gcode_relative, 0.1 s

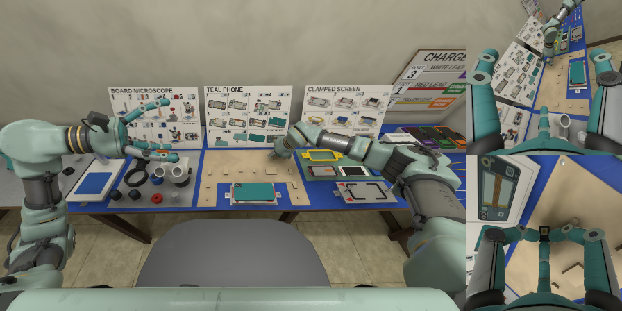R 621 -212 24, 43 11 -90, -90 1 -43, 13, tips 0 -16 133, 14 9 132, -10 6 130. L 404 168 331, 36 -90 -26, -93 -38 3, 142, tips 0 82 147, 71 -41 147, -71 -41 147. Base. Head 0 49. Camera 103 0 600, 66 0 -75, 0 -100 0

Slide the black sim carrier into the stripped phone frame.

T1 G91 G1 X-3.2 Y8.8 Z-0.7 A-2.9 B-0.3 C6.6 S0.0
T1 M100 (index) 0.0 1.0 1.0
T1 M100 (middle) 0.0 1.0 1.0
